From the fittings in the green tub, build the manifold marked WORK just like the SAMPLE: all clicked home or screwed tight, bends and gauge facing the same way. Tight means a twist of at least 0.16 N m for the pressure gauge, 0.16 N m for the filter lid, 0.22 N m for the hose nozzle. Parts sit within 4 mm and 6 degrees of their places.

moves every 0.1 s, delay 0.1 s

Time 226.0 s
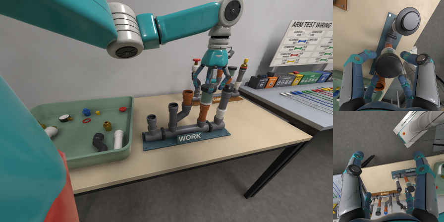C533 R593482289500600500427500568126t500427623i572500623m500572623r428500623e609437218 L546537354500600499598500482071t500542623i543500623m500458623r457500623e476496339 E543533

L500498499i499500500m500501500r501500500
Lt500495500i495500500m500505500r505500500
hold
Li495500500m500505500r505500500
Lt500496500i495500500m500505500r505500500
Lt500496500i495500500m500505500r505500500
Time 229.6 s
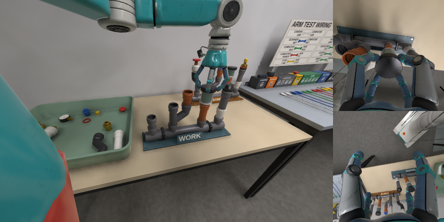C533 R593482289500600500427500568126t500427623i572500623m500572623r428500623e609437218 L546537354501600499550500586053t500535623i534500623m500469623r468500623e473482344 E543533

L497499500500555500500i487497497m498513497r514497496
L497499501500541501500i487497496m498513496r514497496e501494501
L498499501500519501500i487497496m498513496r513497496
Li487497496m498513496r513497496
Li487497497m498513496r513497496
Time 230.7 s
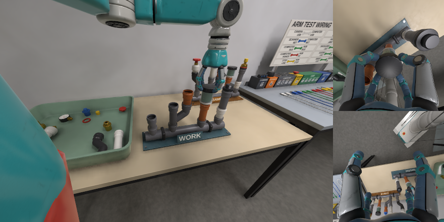C533 R593482289500600500427500568126t500427623i572500623m500572623r428500623e609437218 L546537354500600500593500536056t500537623i536500623m500467623r466500623e474480344 E543533

Lt500507500i507500500m500491500r491500500
Lt500505500i505500500
Lt500503500m500494500r494500500
L500498499
Li501500500
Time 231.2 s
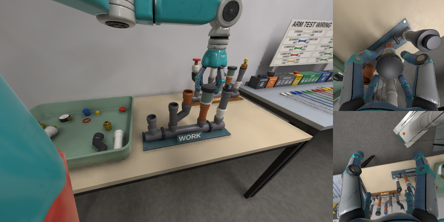C533 R593482289500600500427500568126t500427623i572500623m500572623r428500623e609437218 L546537354500600500593500536071t500543623i542500623m500459623r458500623e473480344 E543533

L500498500500495500500
L501498500500488500500
L501498500500474499500
L501498499500459499500
L500499499500449500500
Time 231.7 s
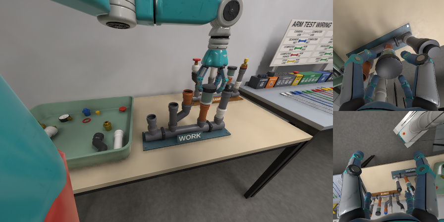C533 R593482289500600500427500568126t500427623i572500623m500572623r428500623e609437218 L546537355501600500579500561072t500543623i542500623m500458623r457500623e474480344 E543533

L500499499500447500500
L499499499500447500500
L499498499500446499500
L499498499501446499500
L499498500501447500500e500501499
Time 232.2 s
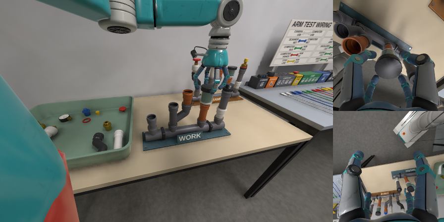C533 R593482289500600500427500568126t500427623i572500623m500572623r428500623e609437218 L546537354501600500493500600072t500543623i542500623m500458623r457500623e474482344 E543533

L500499499500447500500
L500499499500446500500
L499499499500446499500
L499498500500446499500
L499499499500447500500e501502499
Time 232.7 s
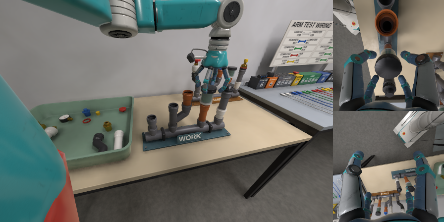C533 R593483289500600500427500568126t500427623i572500623m500572623r428500623e609437218 L546538355501600501412500548072t500543623i542500623m500458623r457500623e474485343 E543533

L500498499500447500500
L500498499500446499500
L499499499500446499500
L499498499500447500500
L499498500500447500500
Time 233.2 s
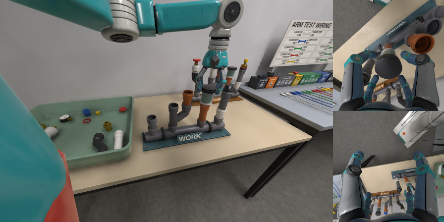C533 R593482289500600500427500568126t500427623i572500623m500572623r428500623e609437218 L546538355500600500412500452072t500543623i542500623m500458623r457500623e474487342 E543533

L500499499501447500500
L500499499501446500500e502502499
L499498499500446499500
L499498500500447499500
L499499499500447499500
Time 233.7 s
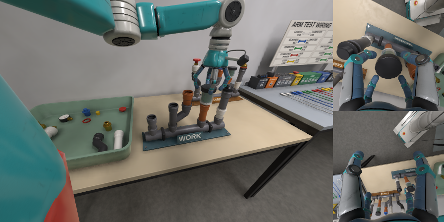C533 R593482289500600500427500568126t500427623i572500623m500572623r428500623e609437218 L546538355499600500502500400072t500543623i542500623m500458623r457500623e475490341 E543533

L500499499501446500500
L500498499500446500500
L499498499500447499500
L499499500501447499500
L500498499501447500500e501505497
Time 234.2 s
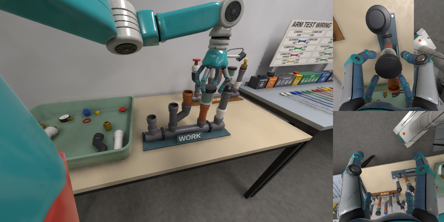C533 R593482289500600500427500568126t500427623i572500623m500572623r428500623e609437218 L546538355500600499580500439072t500543623i542500623m500458623r457500623e476494340 E543533

L499498499500460500500
L499499499500481500500
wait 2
Lt500499500i499500500m500501500r501500500
Lt500495500i495500500m500505500r505500500
hold
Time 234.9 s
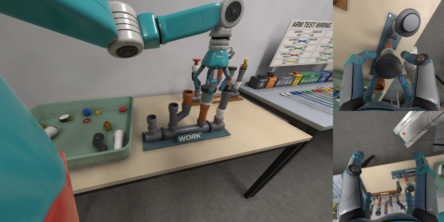C533 R593482289500600500427500568126t500427623i572500623m500572623r428500623e609437218 L546538355499600500598500481072t500543623i542500623m500458623r457500623e476496339 E543533

Lt500495500i495500500m500505500r505500500
Lt500495500i495500500m500506500r505500500
Lt500495500i495500500m500506500r505500500
Lt500495500i495500500m500506500r505500500
Lt500495500i495500500m500501500r505500500
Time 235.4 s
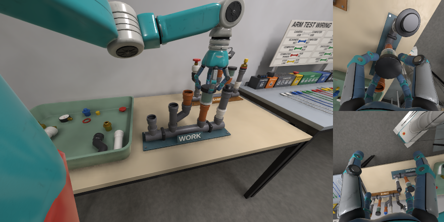C533 R593482289500600500427500568126t500427623i572500623m500572623r428500623e609437218 L546538354499600500598500481056t500535623i535500623m500465624r464500623e476496339 E543533

Lt500499500i499500500m500502499r501500500
Lt500495498i494500498m500508497r506500498
Lt500492498i488500497m500514496r512500497
Lt500490497i485500496m500516496r515500496
Lt500490497i486500496r514500496
L500498500500514500500
L500498500500536500500
L499498499500550500500
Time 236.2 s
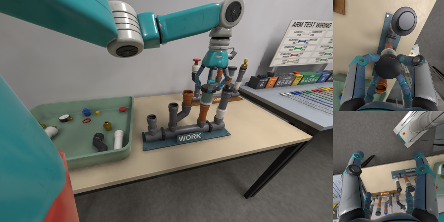C533 R593482289500600500427500568126t500427623i572500623m500572623r428500623e609437218 L546538355499600499594500466053t500533623i533500623m500467623r467500623e476495339 E543533

L499498499500554500500
L499498500500555500500
L499498499500555501500
L499498499500555501500e499490504
L500498500500555500500
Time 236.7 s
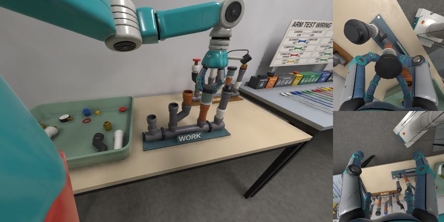C533 R593482289500600500427500568126t500427623i572500623m500572623r428500623e609437218 L546538354499600500522501402053t500533623i533500623m500467623r467500623e476492340 E543533

L499498500500555500500
L499498499500555501500
L499498499500555501500
L499498500500555501500
L499498500500555500500
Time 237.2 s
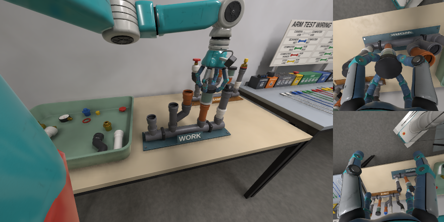C533 R593482289500600500427500568126t500427623i572500623m500572623r428500623e609437218 L546538355500600501428500430053t500533623i533500623m500467623r467500623e475488342 E543533

L499498499500555501500
L499498499500555501500e500492502
L499498500500555501500
L499498500500555500500
L499498499500555500500
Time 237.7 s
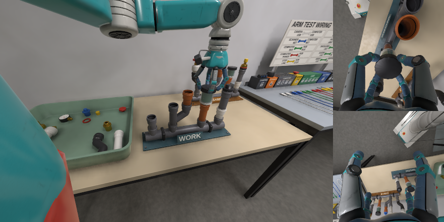C533 R593482289500600500427500568126t500427623i572500623m500572623r428500623e609437218 L546538355500600501403500525053t500533623i533500623m500467623r467500623e474485343 E543533

L499498499500555501500
L499498500500555501500
L499498499500555500500
L499498499500555500500e500494501
L499498500501555500500
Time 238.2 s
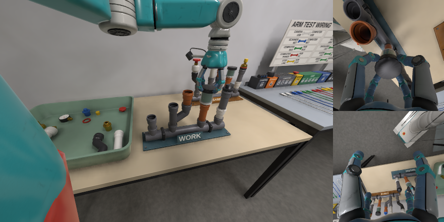C533 R593482289500600500427500568126t500427623i572500623m500572623r428500623e609437218 L546538354501600500471501596053t500533623i533500623m500467623r467500623e474484344 E543533

L499498500501555500500
L499498499500555501500
L499498500500555501500
L499498500500555500500
L499498499500555500500
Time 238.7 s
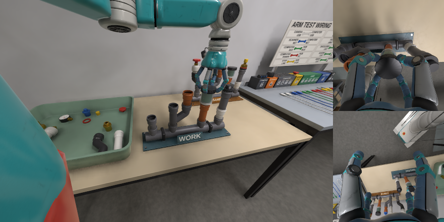C533 R593483289500600500427500568126t500427623i572500623m500572623r428500623e609437218 L546538355500600499567501575053t500533623i533500623m500467623r467500623e474482344 E543533

L499498499500541500500
L499498500500519500500
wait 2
Lt500493498i491500497m500510497r510500497
Lt500498499i497500499m500503499r503500499
Lt500501500i501500500m500499500r499500500
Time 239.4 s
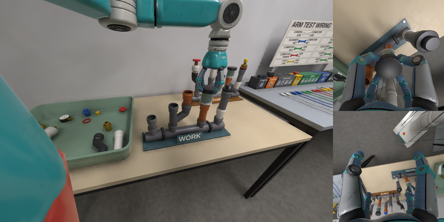C533 R593482289500600500427500568126t500427623i572500623m500572623r428500623e609437218 L546538355500600499593500536054t500534623i534500623m500466623r466500623e474481344 E543533

Lt500502500i502500500m500498500r498500500
Lt500503500i503500500m500497500r497500500
Lt500504500i504500500m500495500r496500500
Lt500507500i507500500m500492500r492500500
Lr494500500
Lm500496500
hold
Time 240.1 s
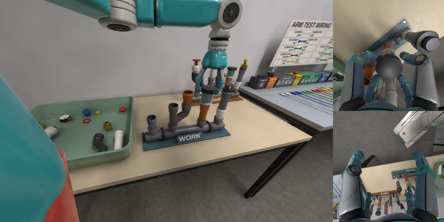C533 R593482289500600500427500568126t500427623i572500623m500572623r428500623e609437218 L546538355500600499593500536069t500541623i540500623m500459623r459500623e474481344 E543533

L500499499500495500500
L500499498500477499500i501500500e500498501
L499499498501460499500
L499498499501452500500
L499498499500450500500
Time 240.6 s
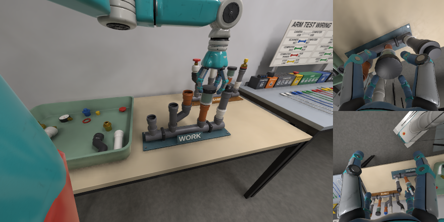C533 R593482289500600500427500568126t500427623i572500623m500572623r428500623e609437218 L546538354501600500571500570072t500543623i542500623m500458623r457500623e474481344 E543533

L500498499500449499500
L500499499500450499500
L499499499500450500500
L499499500500450500500
L500498500500449499500e500501500
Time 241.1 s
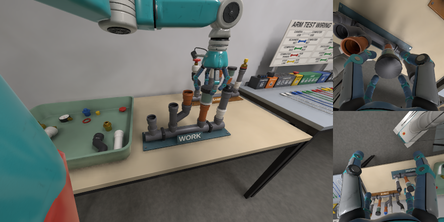C533 R593482289500600500427500568126t500427623i572500623m500572623r428500623e609437218 L546538354501600500495500600072t500543623i542500623m500458623r457500623e474483344 E543533

L499498499500449499500
L499498499500450500500
L499499499500450500500
L500499499500450500500
L500499499500450500500
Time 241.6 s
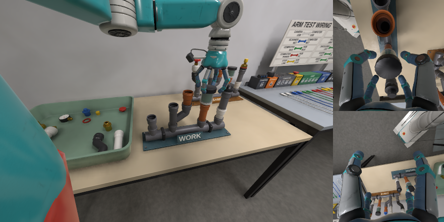C533 R593482289500600500427500568126t500427623i572500623m500572623r428500623e609437218 L546538355500600501411500546072t500543623i542500623m500458623r457500623e474485343 E543533

L499498499500450499500
L499498499501450499500e500502500
L499498500500450500500
L500498500500449500500
L500499499500450499500
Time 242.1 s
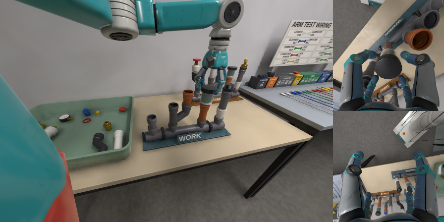C533 R593482289500600500427500568126t500427623i572500623m500572623r428500623e609437218 L546538355500600501406500465072t500543623i542500623m500458623r457500623e474487343 E543533

L499499499500455499500
L499499499500472500500
hold
L500498499
hold
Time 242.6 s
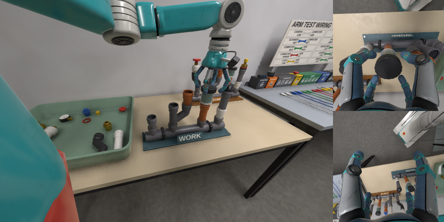C533 R593482289500600500427500568126t500427623i572500623m500572623r428500623e609437218 L546538354499600500444500417072t500543623i542500623m500458623r457500623e475489342 E543533

hold
Lt500499500i499500500m500501500r501500500
Lt500495500i495500500m500505500r505500500
hold
Lt500495500i495500500m500505500r505500500
Lt500495500i495500500m500505500r505500500
Lt500495500i495500500m500505500r505500500
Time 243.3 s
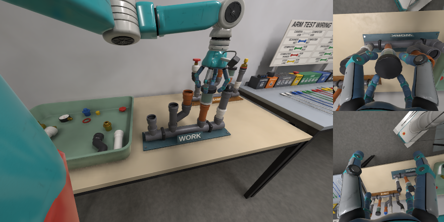C533 R593482289500600500427500568126t500427623i572500623m500572623r428500623e609437218 L546538354499600500444500417063t500538623i538500623m500462623r462500623e475489342 E543533

Lt500495500i495500500m500506500r505500500
Lt500495500i495500500m500506500r505500500
Lt500498499i498500499m500503499r502500499
Lt500495498i493500498m500508497r507500498
Lt500491497i488500497m500513496r513500496
Lt500490497i486500496m500514496r514500496
hold
L499498499500513500500
L499498499500532500500m500514496
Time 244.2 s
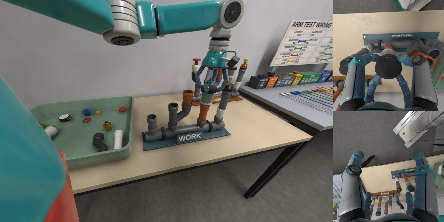C533 R593482289500600500427500568126t500427623i572500623m500572623r428500623e609437218 L546538354499600500442500418053t500533623i533500623m500467623r467500623e475489342 E543533

L499498500500545500500
L499498499500549500500e499491503
L499498499500550500500
L499498500500550500500
L499498500500550501500
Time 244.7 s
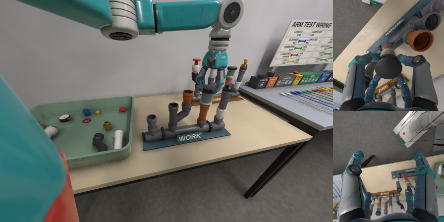C533 R593482289500600500427500568126t500427623i572500623m500572623r428500623e609437218 L546538354500600501402500480053t500533623i533500623m500467623r467500623e474486343 E543533

L499498499500550501500
L499498499500550500500
L499498499500549500500
L499498499500542500500
L500498499500530500500
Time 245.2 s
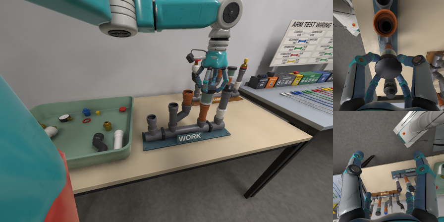C533 R593482289500600500427500568126t500427623i572500623m500572623r428500623e609437218 L546538354501600500430500572053t500533623i533500623m500467623r467500623e474484343 E543533

L500498500500523500500
L499498499500520500500
L499498499501520500500
L499498499501520500500
L499498499500520500500
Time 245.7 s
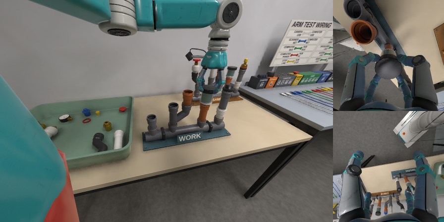C533 R593482289500600500427500568126t500427623i572500623m500572623r428500623e609437218 L546538354501600500463500593053t500533623i533500623m500467623r467500623e474484343 E543533

L499498500500520500500
L500498500500520501500e501495500
L500498499500520501500
L499498499500520500500
L499498499500519500500
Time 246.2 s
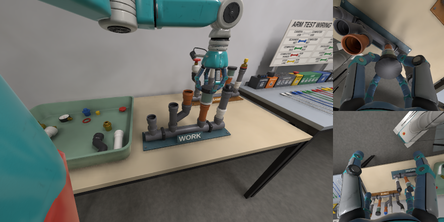C533 R593482289500600500427500568126t500427623i572500623m500572623r428500623e609437218 L546538355500600500500500600053t500533623i533500623m500467623r467500623e474482344 E543533

L499498499500519500500
L499498499500520500500
L499498499500520500500
L499498499500520500500
L499498499500520500500
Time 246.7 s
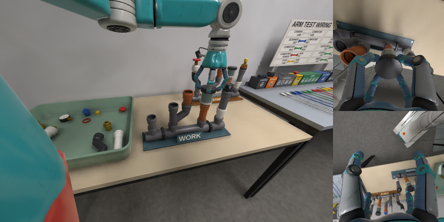C533 R593482289500600500427500568126t500427623i572500623m500572623r428500623e609437218 L546538354501600499536500593053t500533623i533500623m500467623r467500623e474482344 E543533

L499498499500520500500
L499498499501520500500
L499498499501520500500
L499498499500520500500
L499498500500520500500
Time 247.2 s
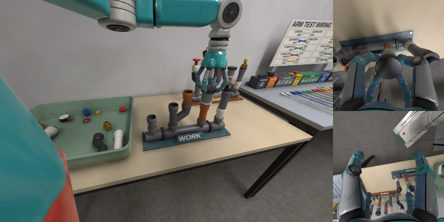C533 R593482289500600500427500568126t500427623i572500623m500572623r428500623e609437218 L546538354501600500570500571053t500533623i533500623m500467623r467500623e474481344 E543533

L499497500500520500500
L499497499500520500500
L500498499500514500500
L499498499500506500500
L499497499
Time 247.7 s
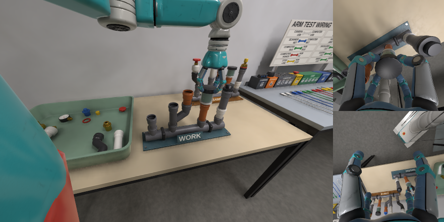C534 R593482289500600500427500568126t500427623i572500623m500572623r428500623e609437218 L546538354500600499589500546053t500533623i533500623m500467623r467500623e474481344 E543533

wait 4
L499496499
hold
Li487501497r513501497
Li487501497r513501497
Li487501496r513501496
Lt500493499i491501498m500509498r509501498
Lt500498499i497500499m500503499r503500499
Lt500501500i501500500m500499500r499500500
Lt500502500i502500500m500498500r498500500
Lt500503500i503500500m500497500r497500500
Lt500504500i505500500m500495500r496500500
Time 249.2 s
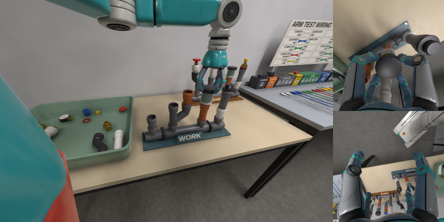C533 R593482289500600500427500568126t500427623i572500623m500572623r428500623e609437218 L546538354500600499589500546056t500535623i534500623m500465623r465500623e474481344 E543533

Lt500507500i507500500m500493500r493500500
Li506500500m500494500
hold
hold
L499499499500495500500
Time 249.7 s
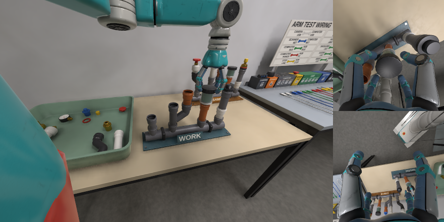C533 R593482289500600500427500568126t500427623i572500623m500572623r428500623e609437218 L546537355500600499589500546070t500542623i541500623m500458623r458500623e474481344 E543533

L499499499500476500500e499499500
L499499499501457500500
L500498499501448500500
L500499499500447500500
L499498500500447499500
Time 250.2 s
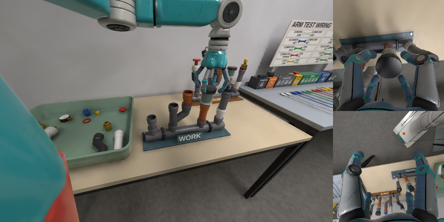C533 R593482289500600500427500568126t500427623i572500623m500572623r428500623e609437218 L546538354500600500545500590071t500542623i542500623m500458623r458500623e474482344 E543533

L499498499500446499500e499502500
L499499499500446500500
L499499499500451500500
L499499499500471500500
L500498499500490500500
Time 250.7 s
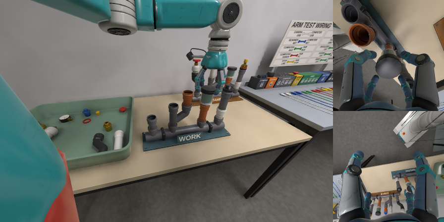C533 R593483289500600500427500568126t500427623i572500623m500572623r428500623e609437218 L546538354501600500460500592071t500542623i542500623m500458623r458500623e474484344 E543533

hold
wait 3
L499499500
hold
hold
Lt500499500i499500500m500501500r501500500
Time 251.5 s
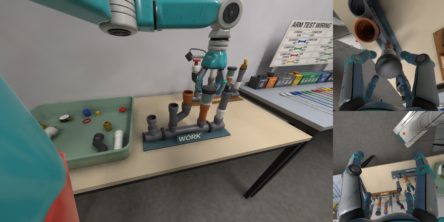C533 R593483289500600500427500568126t500427623i572500623m500572623r428500623e609437218 L546538354500600500452500588071t500542623i542500623m500458623r458500623e474484343 E543533

Lt500495500i495500500m500505500r505500500
L500499499
Lt500495500i495500500m500505500r505500500
Lt500495500i495500500m500505500r505500500
Lt500495500i495500500m500505500r505500500
Lt500495500i495500500m500505500r505500500
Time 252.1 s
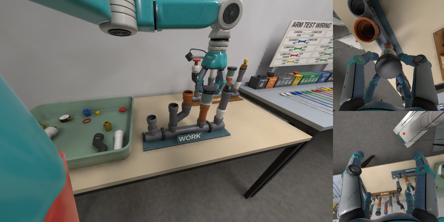C533 R593483289500600500427500568126t500427623i572500623m500572623r428500623e609437218 L546539354500600500452500588058t500535623i536500623m500464623r464500623e474484343 E543533

Lt500498500i495500500m500505500r505500500
Li497500499m500503499r503500499
Lt500494498i492500498m500508498r508500498
Lt500490497i487500496m500513496r513500496
L499498499500505500500t500490497i486500496m500514496r514500496
L499498499500513500500
L499498499500518500500
L499498499500520500500
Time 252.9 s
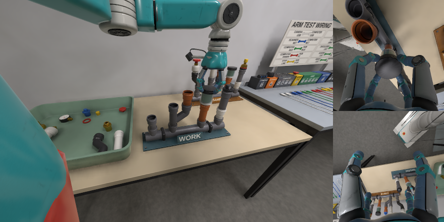C533 R593483289500600500427500568126t500427623i572500623m500572623r428500623e609437218 L546539354500600500463500593053t500533623i533500623m500467623r467500623e474484343 E543533

L499498499500520500500
L499498499500520500500
L499498499500520500500
L499498499500520500500
L499498499500519500500
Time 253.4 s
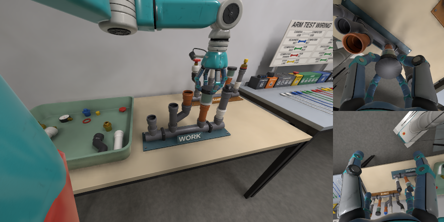C533 R593483289500600500427500568126t500427623i572500623m500572623r428500623e609437218 L546539354500600500496500600053t500533623i533500623m500467623r467500623e474483343 E543533

L499498499500519500500
L499498499500520500500e499496501
L499498499500520500500
L499498499500519500500
L499498499500519500500
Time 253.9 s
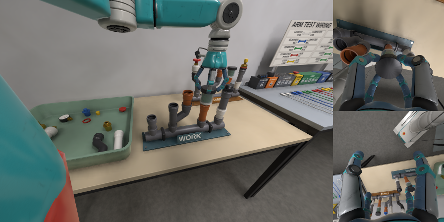C533 R593482289500600500427500568126t500427623i572500623m500572623r428500623e609437218 L546538354500600500533500594053t500533623i533500623m500467623r467500623e474482344 E543533

L499498499500520500500
L499498499500520500500
L499498499500519500500
L499498499500519500500
L499498499500520500500
